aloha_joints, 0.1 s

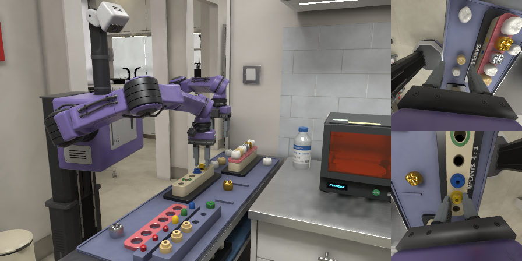R joints 113 10 74 97 -42 -91 16, 415 53 80, 0 0 -100, -100 -5 0, 29. L joints 131 70 61 119 -37 -113 -18, 427 290 138, 0 0 -100, 98 -18 0, 55. Torso joints 748. Base. Camera 716 -1052 445, -28 94 -21, 96 28 -1
[2.278, 1.218, 1.072, 2.069, -0.640, -1.971, -0.307, 0.59, 1.966, 0.169, 1.291, 1.699, -0.731, -1.586, 0.282, 0.31, 0.748, 0.000, 0.000, 0.000]

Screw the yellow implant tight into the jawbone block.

[2.279, 1.217, 1.073, 2.069, -0.638, -1.973, -0.306, 0.59, 1.859, 0.194, 1.393, 1.699, -0.784, -1.705, -0.201, 0.31, 0.748, 0.000, 0.000, 0.000]
